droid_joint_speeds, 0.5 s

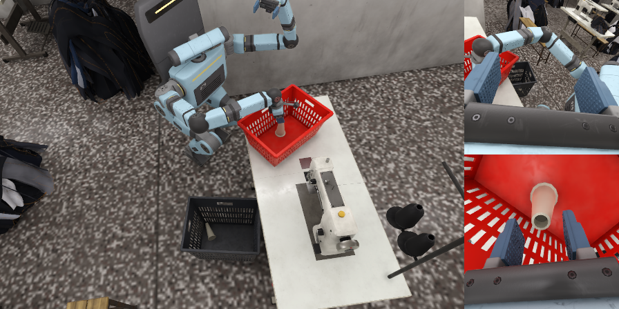R joints 109 18 -98 80 -78 79 28, 677 -30 913, 21 14 -97, 56 -83 0, 50. L joints 90 35 -15 109 -69 73 17, 398 211 1309, 19 -98 -7, -98 -19 11, 94. Torso joints 16. Camera 1180 -960 2165, -38 39 -84, 79 61 -8

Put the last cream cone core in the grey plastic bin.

[-0.06, -0.02, -0.03, -0.01, -0.05, -0.06, 0.01, 0.53, 0.00, 0.00, 0.00, 0.00, 0.00, 0.00, 0.00, 0.00, 0.000]
